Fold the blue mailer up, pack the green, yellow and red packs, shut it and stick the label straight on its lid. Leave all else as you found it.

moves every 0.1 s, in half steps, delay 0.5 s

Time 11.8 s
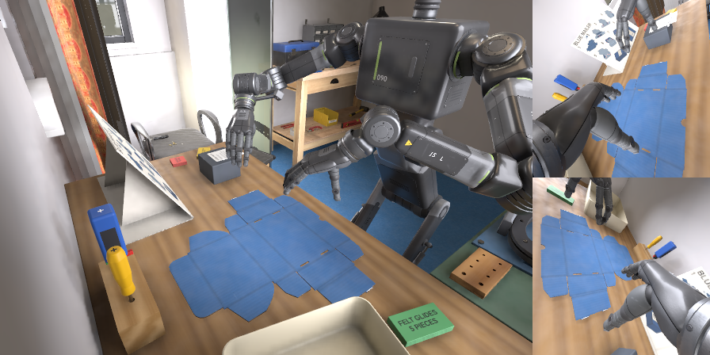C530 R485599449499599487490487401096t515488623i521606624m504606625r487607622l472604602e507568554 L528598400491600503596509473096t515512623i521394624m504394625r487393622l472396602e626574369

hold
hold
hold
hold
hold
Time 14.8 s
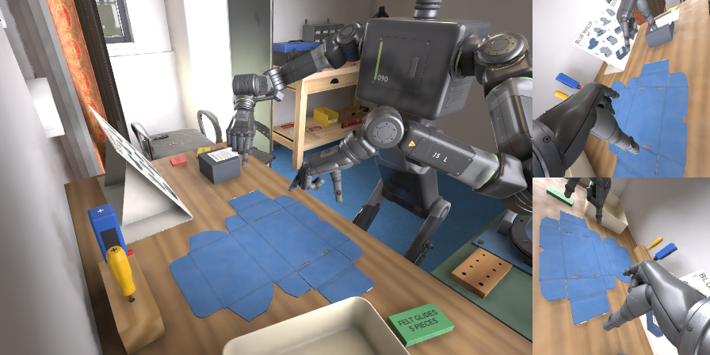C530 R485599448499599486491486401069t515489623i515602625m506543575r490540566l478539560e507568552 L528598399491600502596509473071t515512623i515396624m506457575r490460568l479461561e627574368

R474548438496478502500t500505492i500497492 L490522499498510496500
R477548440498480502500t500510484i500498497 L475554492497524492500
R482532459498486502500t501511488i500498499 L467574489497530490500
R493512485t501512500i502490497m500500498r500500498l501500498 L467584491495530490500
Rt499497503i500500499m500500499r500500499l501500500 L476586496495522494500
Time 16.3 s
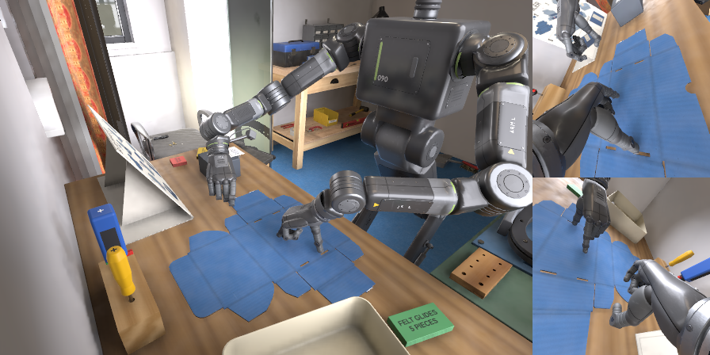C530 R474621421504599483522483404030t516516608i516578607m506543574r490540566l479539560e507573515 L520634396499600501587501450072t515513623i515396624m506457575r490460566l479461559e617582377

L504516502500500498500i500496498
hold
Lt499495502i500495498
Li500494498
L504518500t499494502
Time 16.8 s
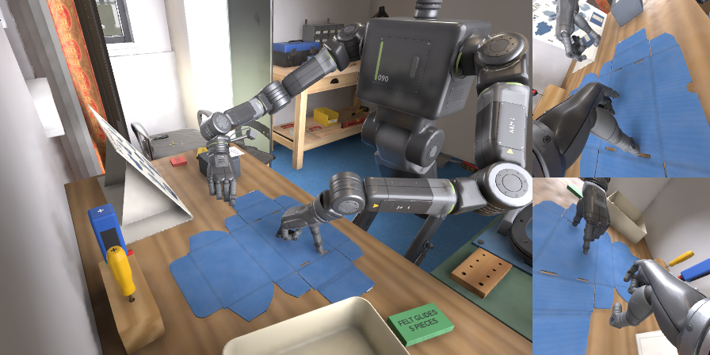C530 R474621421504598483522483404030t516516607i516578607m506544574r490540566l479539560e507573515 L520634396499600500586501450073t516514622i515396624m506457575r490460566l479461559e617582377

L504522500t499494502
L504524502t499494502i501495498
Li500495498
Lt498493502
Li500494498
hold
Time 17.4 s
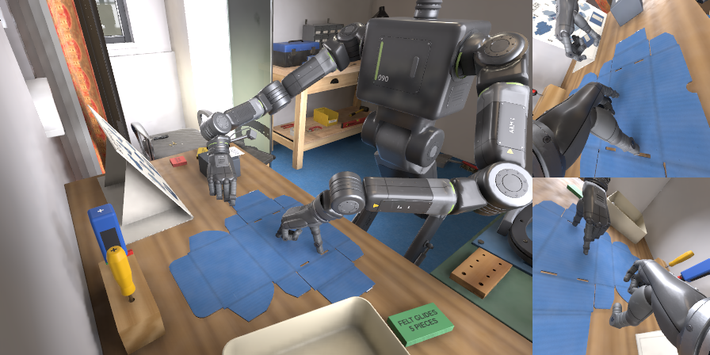C530 R474621421503598483522483404030t516516607i516578607m506544574r490540566l479539560e507573515 L520634396499600500587501450073t516514622i515395624m506457575r490460566l479461559e617582377

R500514500502496500500 Lt499492502
R502544498504488500500 Li501495498
R506566497504482502500
R506568495504482502500 Lt499491503
R504556498504486502500 Li501497499
R500542498504494502500 Li501498500
R502526496504498502500 Lt499490503
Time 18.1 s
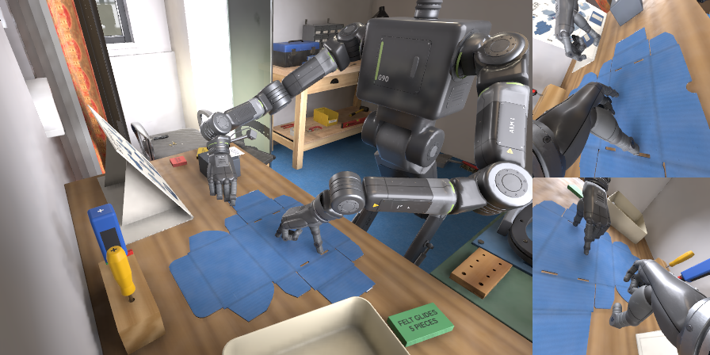C530 R474621421504599483523483404030t516516607i516578607m506544574r490540566l479539560e507573514 L520634396499600499587500450074t515514622i515393623m506457575r490460566l479461559e616582377

R507512487 Li501499500
R511510485500500500500
R507506491498500498500 Lt499490503i501499500
R505506493496500496500 Li501500500
R503504494494500497500t500502499 Lt499489503
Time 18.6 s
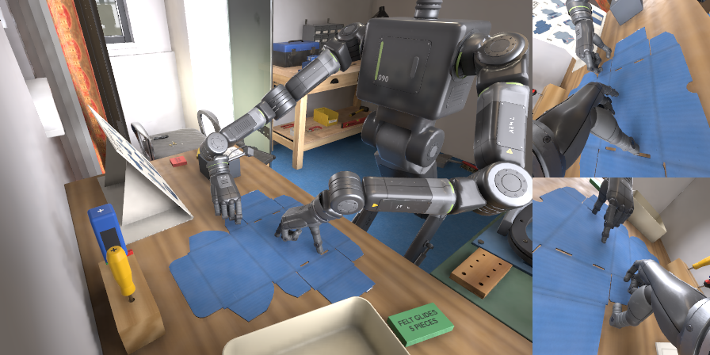C530 R476637421505599488535487407030t516516607i516578607m506544574r490540566l479539560e511574504 L520634396500600499587500450074t515514623i515392623m506457575r490460566l479461559e616582377

R505502493492500497500
R505496493488500495500 L504524500t499488503
R507484491485500493500t500503499 Li501499500
R509470485487500493500
R516460476490500495500 Lt499487504i501500500
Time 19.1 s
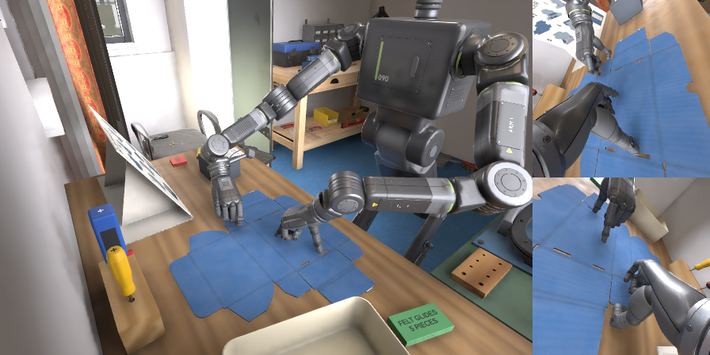C530 R476637420504599488535487407031t516515607i516578607m506544574r490540566l479539560e511574502 L520634396499600499587500450074t515514622i515393623m506457575r490460566l479461559e616582377

R523456466t502504498 Lt499486504
R532460457496500496500
R540470448e501496488 Lt499485504i502501501
R532482453496502496500t501499500 Lt499485504
R530490455490502495500t500498501 Lt499485504i502503501
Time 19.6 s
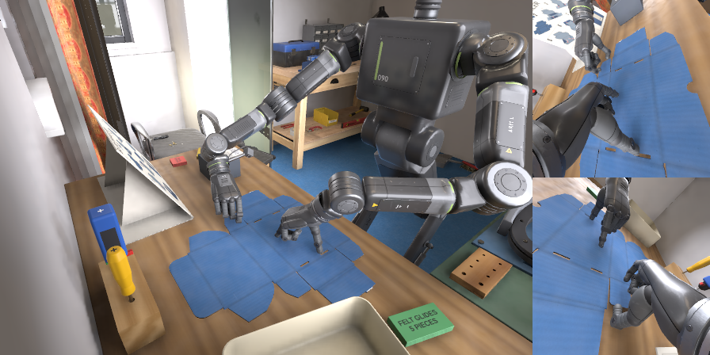C530 R477635419507598480535479409031t515514608i516578607m506544574r490540566l479539560e511576505 L520634396499600499587500450074t515514622i515393623m506457575r490460566l479461559e616582377

R530502455486500495500 Li502503501
R528516457490500497500 Lt498485504i502503501
R527528461 Lt498484504
R523540466
R514526479 Lt498483504
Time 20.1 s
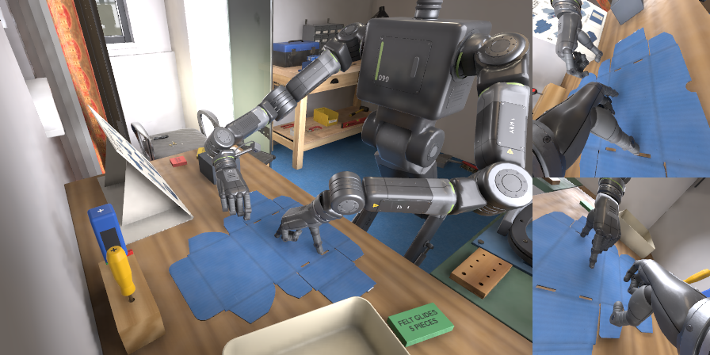C530 R484625409509596475535473410028t516518606i516578607m506544574r490540566l479539560e511575503 L520634396500600499587500451074t516513623i515392623m506457575r490460566l479461559e616582377

R502486496
R487454515 Lt498482504
R477450532504500502500
R469458541510500503500
R466462545512500503500 Lt498481504i503502501
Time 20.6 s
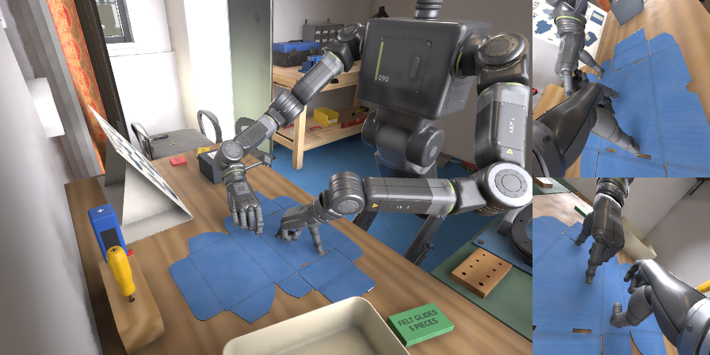C530 R491629399512594469534466412029t516516607i516578607m506544574r490540566l479539560e517577495 L520634396499600500587500451073t516514622i515394624m506457575r490460566l479461559e616582377

R471470537510500503500
R484484520
R496496504 Lt497480504
Li502503501
Lt497481504
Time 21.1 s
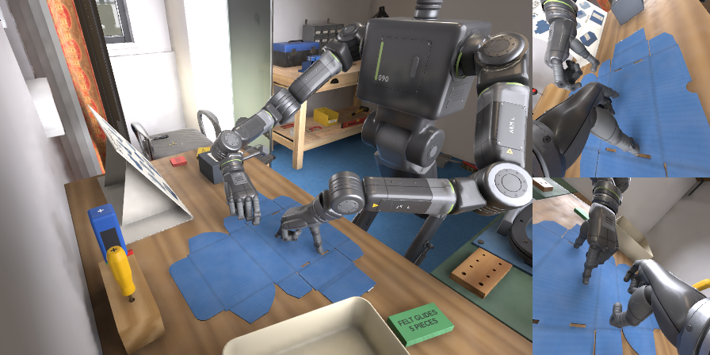C530 R489623401511595471534469411029t516516607i516578607m506544574r490540566l479539560e513576501 L520634396499600499587500451073t515514622i515394623m506457575r490460566l479461559e616582377

R509502515500502500500e495506529 Lt497482504
R531504549502506500500 Lt497483504
R549506580504510500500
R560506591506512501500
R562504589506512501500 Lt496483504i502503501
R560504585506510499500
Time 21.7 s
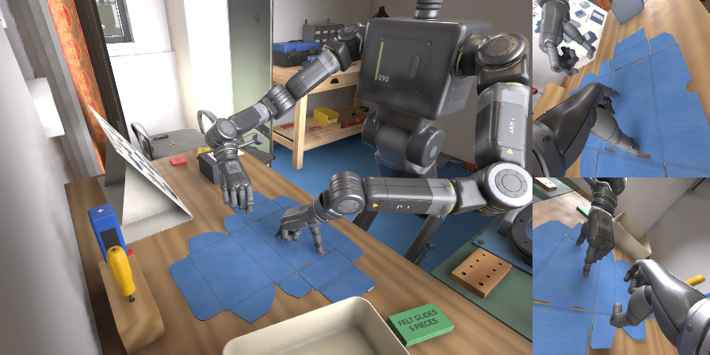C530 R485618408509597476534474410029t516516607i516578607m506544574r490540566l479539560e510574504 L520634396499600499587500451073t515514623i515394623m506457575r490460566l479461559e616582377

R558508583506510499500 Lt497483504
R557516581506510499500
R546538566506508501500
R527570538508506501500 Lt497482504
R511584515508502499500
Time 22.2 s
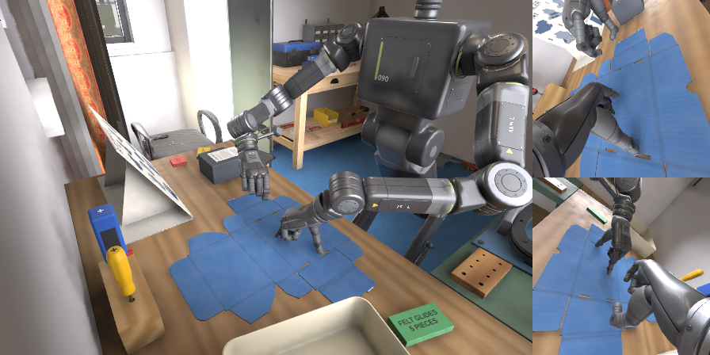C530 R497619427505598479526479406029t516516607i516578607m506544574r490540566l479539560e511580531 L520634396499600499587501451073t515514622i515395624m506457575r490460566l479461559e616582377

R502572502508500499500
R499544494
R507518485
R509510485 Li503502500
R507506489 Lt498483504i503501500
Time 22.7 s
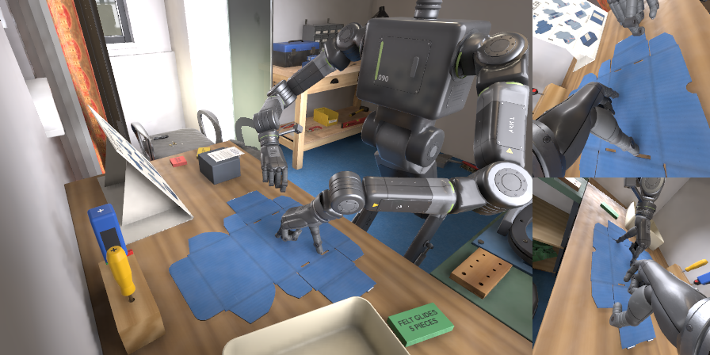C530 R510625445502599483519483403029t516516607i516578607m506544574r490540566l479539560e517582551 L520634396499600499587501451073t515514622i515395624m506457575r490460566l479461559e616582377

R505506490496500498500t501500500
R503504492494500499500 Lt498483504i504500500
R505502492490500497500 Lt498483504
R505494492486500495500t502502499 Li504499500
R507484489486500495500 Li504499499
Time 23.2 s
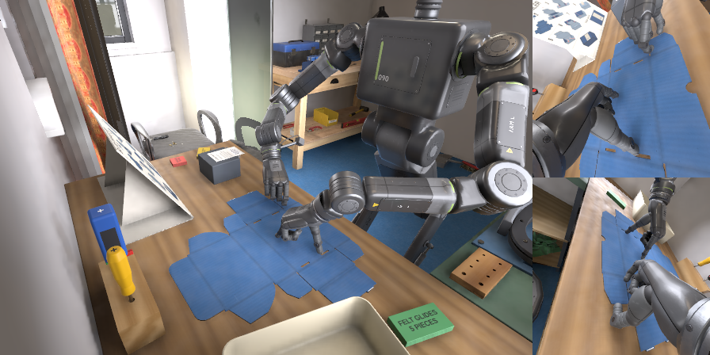C530 R511637445502599488518488402030t515516607i516578607m506544574r490540566l479539560e518585548 L520634396499600499587500451073t514514622i515395624m506457575r490460566l479461559e616582377

R509470485486500497500t503503498 Lt499484504
R512460477488500497500t502503498 Li503499499
R517458470t501503498
R519462466t499500500 Lt502485504i502498499
R525470460498500500500t499498500 Li502498499
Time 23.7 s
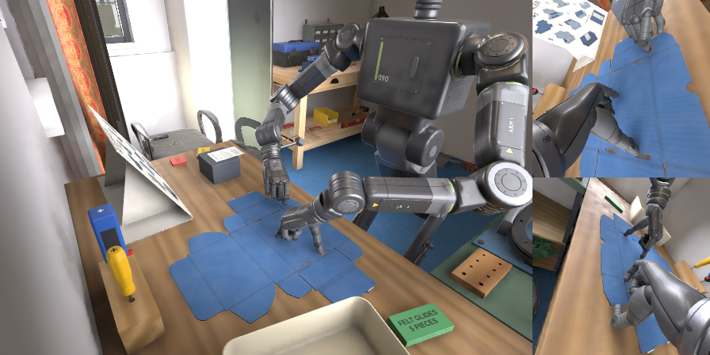C530 R511636444503598482518482403032t514514608i516578607m506544574r490540566l479539560e519585550 L520634396499600499587500451074t514514622i515394623m506457575r490460566l479461559e616582377

R528480455494500499500t499498501 Lt503486504i502498499
R530490455488500497500
R530502455486500497500 Li501498499
R530516457 Lt503486504
R527530459496500498500 Lt504486504i501497499
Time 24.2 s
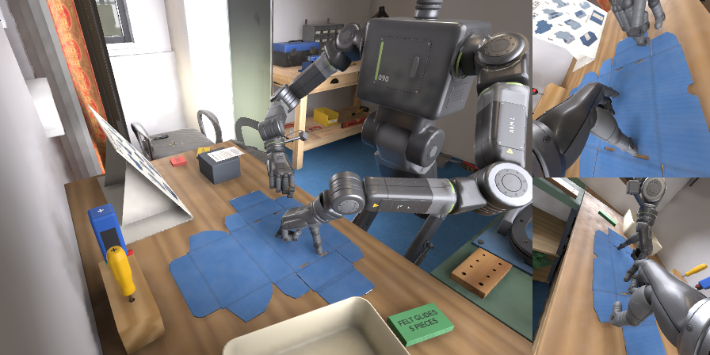C530 R515627439504597475518475405028t517518606i516578607m506544574r490540566l479539560e519585549 L520634396499600499587500451073t512513622i516393623m506457575r490460566l479461559e616582377

R521540466 Li501497498
R512528479
R500486496 Lt505486504
R487456513502500502500
R477450530506500501500
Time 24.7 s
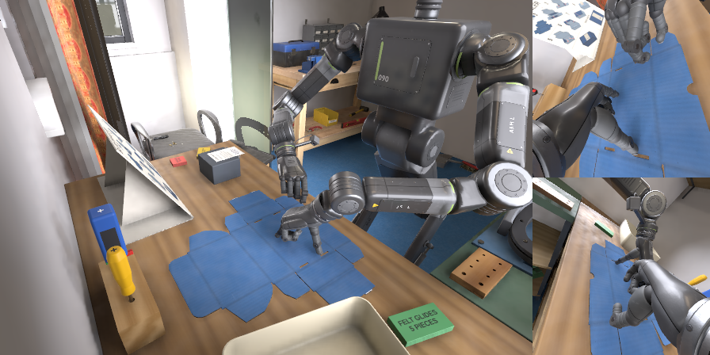C530 R524626427506594467518467407030t516516607i516578607m506544574r490540566l479539560e522591541 L520634396499600499587500450073t513513622i516393623m506457575r490460566l479461559e616582377

R469458541510500501500 Lt505486504
R466462545512500501500 Li500498499
R471470537510500501500 Lt506485504
R483484518
hold
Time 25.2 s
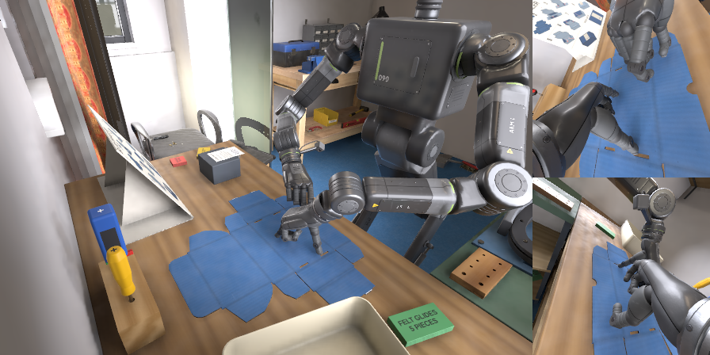C530 R527628422506594467518466408030t516516607i516578607m506544574r490540566l479539560e523592538 L520634395499600499587500450073t514513623i516392623m506457575r490460566l479461559e616582377

hold
Lt507485504
R498500500
R496500500500502500500
R488500505502512500500
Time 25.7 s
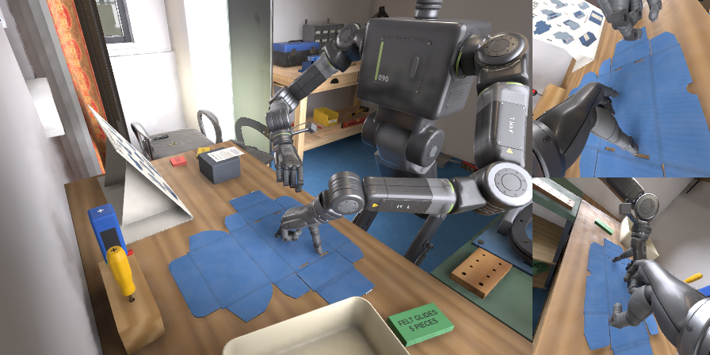C530 R520618433505597474518474405030t516516607i516578607m506544574r490540566l479539560e518586544 L520634395499600499586500450073t514513623i515393623m506457575r490460566l479461559e616582377

R481500512504526500500 Li500497498
R475498516504534500500 Lt507485504i500497498
R475498516504534500500
R475500516506534499500
R475502516506534499500
R475504516504534500500 Lt508485504
R475508516504534500500
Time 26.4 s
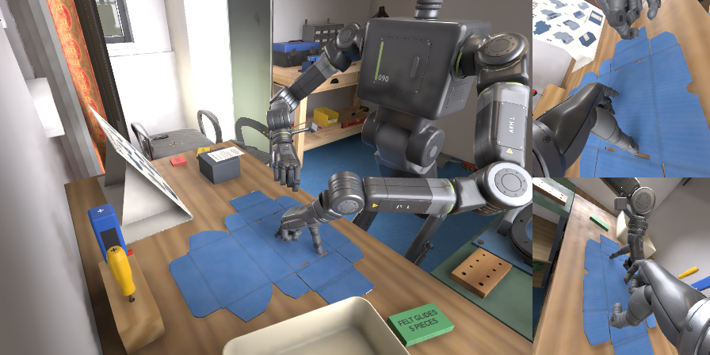C530 R518618434502597476509475404030t516516607i516578607m506544574r490540566l479539560e519586545 L520634395499600499586500450073t514513623i515393623m506457575r490460566l479461559e616582377

R475512516506534499500
R475518514506534499500
R477528512506534499500
R477540508504534500500
R478554504504534498500e533526485 Lt508485504
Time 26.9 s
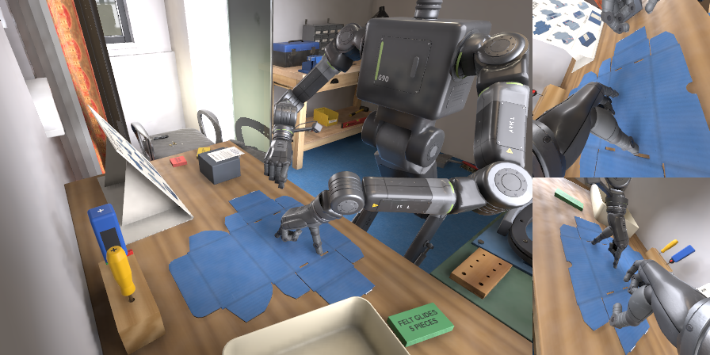C530 R511619439496598480478479405030t516516607i516578607m506544574r490540566l479539560e524590548 L520634395500600499586500449073t514513623i515392623m506457575r490460566l479461559e616582377

R480566502506532497500
R486562501506522497500 Lt509485504
R490550499504510498500
R487528493
R483514489 Li501498499
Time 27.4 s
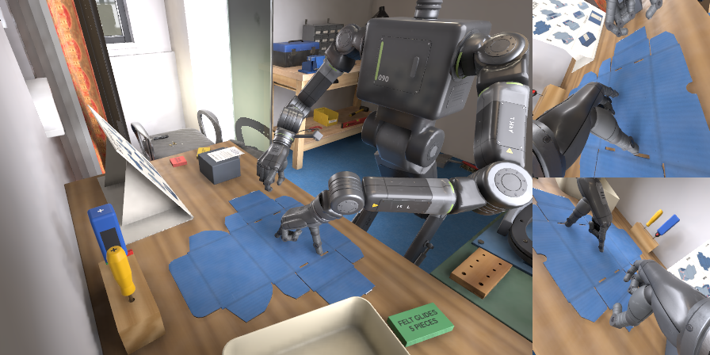C530 R506623443492599485452483414030t516516607i516578607m506544574r490540566l479539560e532596547 L520634395500600499586500449073t514513623i515392623m506457575r490460566l479461559e616582377

R485512489500500502500 Li501498499
R489510493498500502500
R494510497
R494510497498500504500t500502499
R495504494507500511500 Lt510486504
